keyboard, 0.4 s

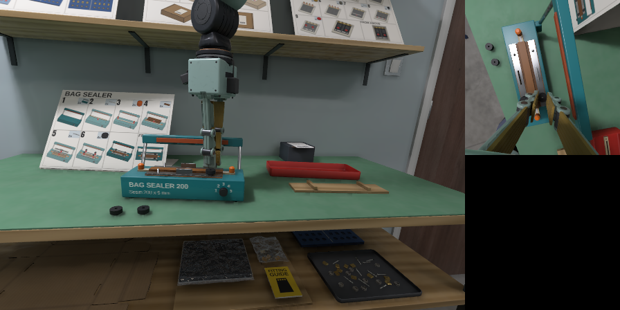R -48 143 570, 0 100 0, 33 0 94, 22. Base. Camera 237, 1 23 97, 100 -4 0

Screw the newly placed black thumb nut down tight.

> e35 x6
